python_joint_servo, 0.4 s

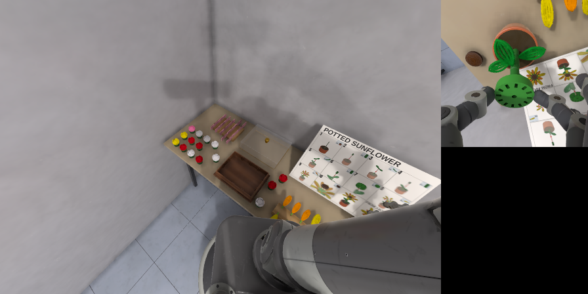R joints 24 -7 -56 137 -4 32 -123, 149 -408 224, 17 -30 -94, 86 50 0, 55, tips 0 -41 176, 30 96 175, 0 38 178, -30 95 176. Torso joints 702. Base. Camera 13 164 811, 58 6 -81, 10 -99 0
arm.servo_j([0.420, -0.114, -0.985, 2.390, -0.076, 0.566, -2.145])
arm.gripper.move(0.055)
arm.move_thumb(0.000, -0.041, 0.176)
arm.move_index(0.030, 0.096, 0.175)
arm.move_middle(0.000, 0.038, 0.178)
arm.move_ring(-0.030, 0.095, 0.176)
torso.move(0.702)
base.move(0.000, 0.000, 0.000)

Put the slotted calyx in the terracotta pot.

arm.servo_j([0.379, -0.060, -1.044, 2.409, 0.052, 0.513, -2.241])
arm.gripper.move(0.041)
arm.move_thumb(0.000, -0.035, 0.175)
arm.move_middle(0.000, 0.029, 0.176)
